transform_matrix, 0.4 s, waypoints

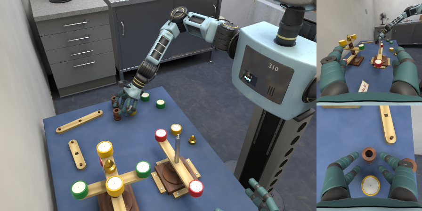R 501 -396 46, 66 0 -75, -1 -100 0, 44, tips 19 -31 132, 19 30 131, -19 30 131, -19 -29 131. L 497 277 260, 16 -99 -7, -98 -15 -13, 112, tips 19 66 131, 19 -66 131, -19 -66 131, -19 66 131. Base. Camera 802 441 808, -39 -65 -65, -85 52 -1
right matrix: 0.755 -0.005 0.656 0.501 -0.006 -1.000 -0.001 -0.396 0.656 -0.003 -0.755 0.046; gripper: 0.044; thumb: 0.019 -0.031 0.132; index: 0.019 0.030 0.131; middle: -0.019 0.030 0.131; ring: -0.019 -0.029 0.131
left matrix: -0.121 -0.980 0.157 0.497 -0.089 -0.147 -0.985 0.277 0.989 -0.133 -0.070 0.260; gripper: 0.112; thumb: 0.019 0.066 0.131; index: 0.019 -0.066 0.131; middle: -0.019 -0.066 0.131; ring: -0.019 0.066 0.131
base: 0.000 0.000 0.000

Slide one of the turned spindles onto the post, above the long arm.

right matrix: 0.756 -0.008 0.655 0.506 -0.008 -1.000 -0.003 -0.397 0.655 -0.003 -0.756 0.030; gripper: 0.046; index: 0.019 0.031 0.131; middle: -0.019 0.031 0.131; ring: -0.019 -0.032 0.131
left matrix: -0.121 -0.980 0.156 0.497 -0.089 -0.146 -0.985 0.277 0.989 -0.133 -0.070 0.259
